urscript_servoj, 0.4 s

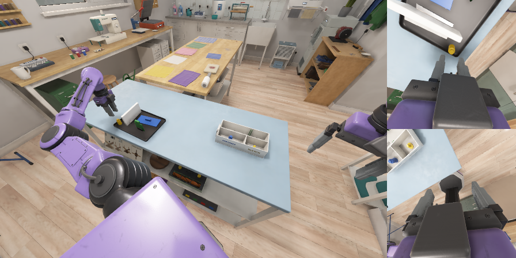R joints 144 22 55 90 106 103 -162, 481 -91 299, 0 0 -100, 0 -100 0, 94. L joints 114 112 83 63 -62 -124 -59, 188 797 103, 0 0 -100, -79 -61 0, 32. Torso joints 746. Base. Head 45 48. Camera 106 56 600, 47 47 -75, 70 -71 0
servoj([2.5060, 0.3892, 0.9630, 1.5662, 1.8560, 1.7930, -2.8353]) # right
rq_move(0) # right
servoj([1.9887, 1.9599, 1.4513, 1.1006, -1.0816, -2.1575, -1.0293]) # left
rq_move(168) # left
set_torso([0.746])
set_base([0.000, 0.000, 0.0000])
set_head([0.7781, 0.8406])

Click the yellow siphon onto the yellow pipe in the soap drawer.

servoj([2.5051, 0.3900, 0.9631, 1.5685, 1.8560, 1.7903, -2.8329]) # right
servoj([2.0475, 1.9783, 1.3402, 1.1020, -1.1345, -2.0625, -1.0809]) # left
set_torso([0.747])
set_base([0.000, 0.000, 0.0001])
